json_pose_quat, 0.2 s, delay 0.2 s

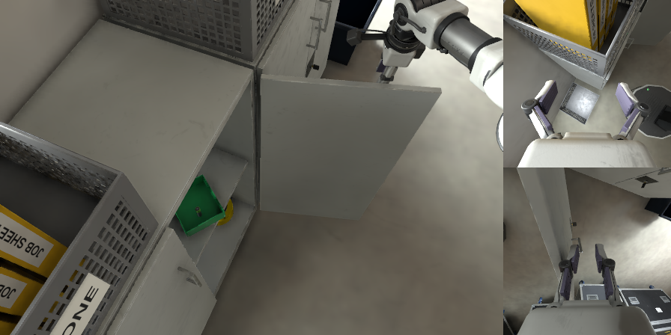R 473 -806 842, 8 -14 -99, 43 -89 16, 28. L 590 222 1133, 48 -48 -73, -81 -56 -16, 96. Camera 382 -147 1540, 27 -38 -89, -84 -55 -2
{"right": {"position": [0.473, -0.806, 0.842], "rotation": [0.078, 0.971, 0.225, 0.026], "gripper": 0.028}, "left": {"position": [0.590, 0.222, 1.133], "rotation": [0.097, 0.811, -0.457, 0.352], "gripper": 0.096}}

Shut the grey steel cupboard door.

{"right": {"position": [0.450, -0.747, 0.834], "rotation": [0.061, 0.965, 0.252, -0.040]}, "left": {"position": [0.590, 0.222, 1.134], "rotation": [0.097, 0.811, -0.457, 0.353]}}
